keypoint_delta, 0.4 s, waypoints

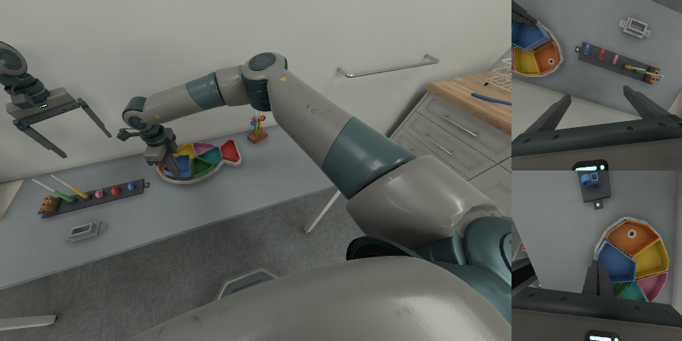R -304 529 396, 0 100 0, 2 0 100, 2. L -584 411 432, 0 100 1, -71 1 -71, 128. Base. Camera 601, 0 79 61, 100 0 0

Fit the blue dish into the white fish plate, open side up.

R500532502500500504500500496 L501500501500498498499500499 B500500500
